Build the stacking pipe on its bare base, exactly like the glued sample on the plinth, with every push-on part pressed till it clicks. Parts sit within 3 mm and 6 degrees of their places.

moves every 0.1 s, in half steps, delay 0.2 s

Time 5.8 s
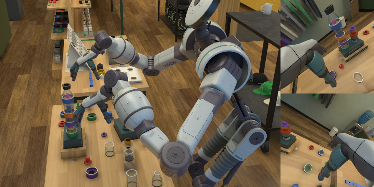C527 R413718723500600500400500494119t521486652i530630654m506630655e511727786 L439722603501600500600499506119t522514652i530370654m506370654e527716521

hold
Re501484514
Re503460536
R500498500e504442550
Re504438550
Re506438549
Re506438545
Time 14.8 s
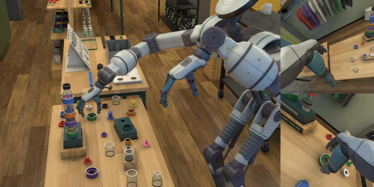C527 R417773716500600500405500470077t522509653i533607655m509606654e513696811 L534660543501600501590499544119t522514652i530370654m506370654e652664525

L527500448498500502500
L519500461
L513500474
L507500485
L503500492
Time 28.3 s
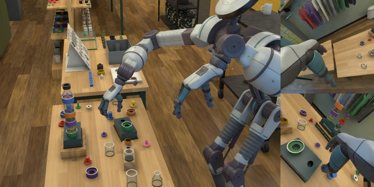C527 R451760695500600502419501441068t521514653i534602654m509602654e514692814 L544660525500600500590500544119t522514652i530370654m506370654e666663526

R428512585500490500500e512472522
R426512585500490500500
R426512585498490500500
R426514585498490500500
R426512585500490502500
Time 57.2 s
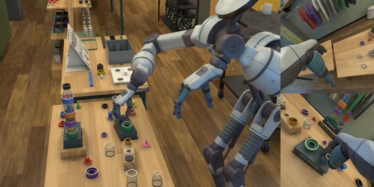C527 R468765689497600501412498452018t521536653i533573654m509577654e517698814 L543660525500600500590500544119t522514652i530370654m506370654e666663526

R500504500500500498500t501505499i500499500
R500502500t500502500m500499500
R500500500t500499500i500501500m500501500
hold
Rt500499500i500501500m500502500
R500500500i500501500
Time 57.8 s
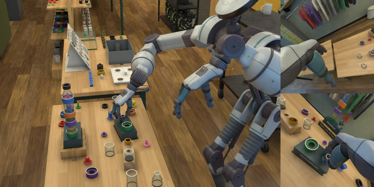C527 R468765689497600501412498452019t521535653i533573654m509577654e517699814 L544660525500600500590500544119t522514652i530370654m506370654e666663526

R500492500t500497500i500504500m500504501
R500482500t500493500i500510500m500509501
R501466504t500490500i500514500m500512500
R502458513t500491500i500514500m500511500
R505460531t500495500
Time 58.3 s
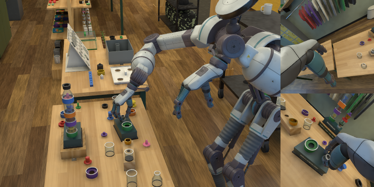C527 R468764689498600501412498452028t521531653i533578654m509581654e516698814 L543660525500600500590500544119t522514652i530370654m506370654e666663526

R509470554t500499500e526452549
R516482580
R517490598498500498500
R520496609
R521498611
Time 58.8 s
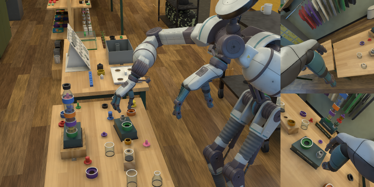C527 R470755700497600501412498452048t521524653i533592654m509592654e522688824 L543661524500600500590500544119t522514652i530370654m506370654e666663526

R521502611500500498500
R521504611
R519510611
R518514607500500498500
R516526594
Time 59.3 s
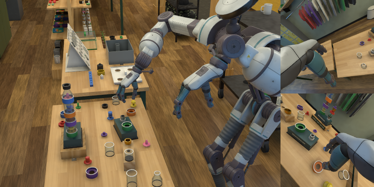C527 R476755729498600500412499452048t521524653i533592654m509592654e542666843 L544660525500600500590500544119t522514652i530370654m506370654e666663526

R515536578499500496500
R509542552e521486508
R505542529
R502534513
R501522504
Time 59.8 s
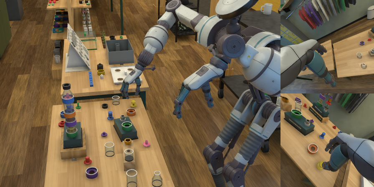C527 R480762752500600500412500452048t521524653i533592654m509592654e555651850 L544660525500600500590500544119t522514652i530370654m506370654e666663526

R500510500
R500502500
hold
hold
hold
hold
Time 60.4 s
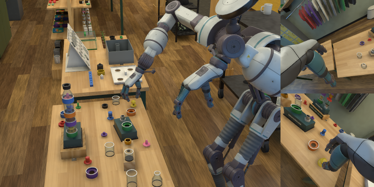C527 R480767754501600500412500452048t521524653i533592654m509592654e554653849 L543660525500600500590500544119t522514652i530370654m506370654e666663526

hold
R503504505t500504500i500498500m500497500
R507510509t500505500i500497500m500496500
R508516510t500505500i500497500m500496500
R507522507t500504500i500497500m500496500
R503526505t500503500i500497500m500496500
R502526502t500503500i500497500m500496500
R500520500t500503500i500497500m500496500
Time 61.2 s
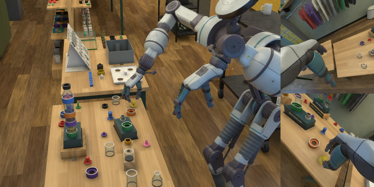C527 R481770755500600500412500452039t521529653i533589654m509588654e555653850 L544660525500600500590500544119t522514652i530370654m506370654e666663526

R500514498t500503500i500497500m500496500
Rt500503500i500497500m500496500
R502502500t500503500i500497500m500496500
Rt500503500i500497500m500496500
Rt500504500i500497500m500496500
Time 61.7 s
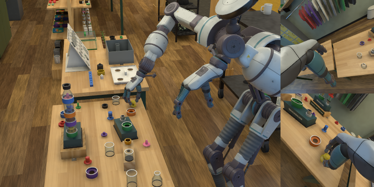C527 R482775755501600500412500452029t521533653i533584654m509581654e553655849 L543660525500600500590500544119t522514652i530370654m506370654e666663526

Rt500499500i500497500m500501500
Ri500497501m500501500
Ri500497501
Rt500504500i500501500m500498500
Rt500506499i500501499
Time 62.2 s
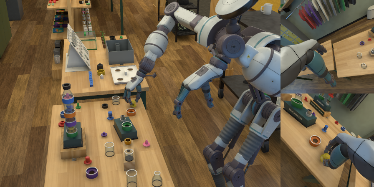C527 R482775756501600500412500452025t521534653i533580654m509579654e553655849 L543660525500600500590500544119t522514652i530370654m506370654e666663526

R500494500t500505499
R498484498i500498499m500497499
R499468492t500504500
R499456484m500496499
R496446465t500505499
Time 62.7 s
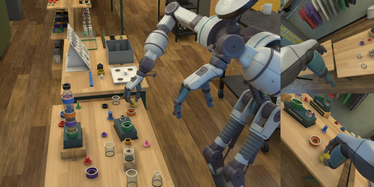C527 R482773755501600500412500452023t522536653i534581654m509579655e553654849 L543660525500600500590500544119t522514652i530370654m506370654e666663526

R496444442i500498500m500496499
R493446422t500506499
R492454407i499497500
R491462401
R492468397t500507498m500496498
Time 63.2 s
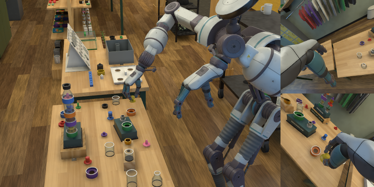C527 R481761746500600500412500452023t522536653i534580654m509578655e551655848 L544660525500600500590500544119t522514652i530370654m506370654e666663526

R492470397m500495498
R494472395
R492472395i500497499e426568436
R492474395e424564426
R492472395e426560422
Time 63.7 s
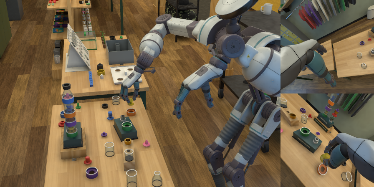C527 R479751717501600500412501452022t522536653i533580655m509578655e535674838 L543660525500600500590500544119t522514652i530370654m506370654e665663526

R494474397e429560417
R494474397500500502500e432552411
R493476401
R493480410
R495492422
